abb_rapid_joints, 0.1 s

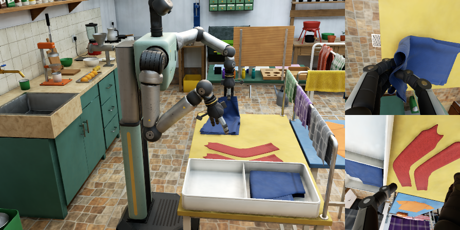R joints -7 6 3 144 21 -114 -129, 422 -282 194, 42 2 -91, -33 94 -13, 106, tips 0 -21 144, 23 103 128, 0 103 129, -23 104 128. L joints 101 69 -119 112 -66 3 -138, 442 351 126, 0 -14 -99, 0 -99 14, 0, tips 0 -9 136, 23 -15 147, 0 -21 152, -23 -15 147. Torso joints 797. Base. Camera 426 -1753 869, -16 91 -37, 99 16 -4
T_ROB_R: MoveAbsJ [-6.9,6.4,3.3,143.9,20.6,-113.7,-129.2], vmax, fine, tool0;
T_ROB_R: g_MoveTo 106.0;
T_ROB_R: Set_thumb [0.0,-21.1,143.6];
T_ROB_R: Set_index [23.0,103.2,128.1];
T_ROB_R: Set_middle [0.0,102.7,129.2];
T_ROB_R: Set_ring [-23.0,103.7,128.2];
T_ROB_L: MoveAbsJ [101.3,68.6,-118.9,112.5,-66.1,2.5,-137.6], vmax, fine, tool0;
T_ROB_L: g_MoveTo 0.0;
T_ROB_L: Set_thumb [0.0,-8.7,136.4];
T_ROB_L: Set_index [23.0,-15.4,146.9];
T_ROB_L: Set_middle [0.0,-20.6,152.0];
T_ROB_L: Set_ring [-23.0,-15.5,146.8];
Set_torso [796.7];
Set_base [0.0,0.0,0.0];

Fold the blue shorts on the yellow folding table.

T_ROB_R: MoveAbsJ [-6.9,6.2,3.6,143.8,20.9,-113.7,-129.7], vmax, fine, tool0;
T_ROB_R: g_MoveTo 106.2;
T_ROB_R: Set_thumb [0.0,-21.6,144.2];
T_ROB_R: Set_index [23.0,102.4,128.8];
T_ROB_R: Set_middle [0.0,105.2,126.6];
T_ROB_R: Set_ring [-23.0,103.3,128.7];
T_ROB_L: MoveAbsJ [101.3,68.4,-118.8,112.6,-66.2,2.5,-137.3], vmax, fine, tool0;
T_ROB_L: Set_thumb [0.0,-22.1,125.3];
T_ROB_L: Set_index [23.0,-14.8,146.8];
T_ROB_L: Set_middle [0.0,15.9,135.7];
T_ROB_L: Set_ring [-23.0,-14.9,146.7];
Set_base [0.0,-4.0,0.0];
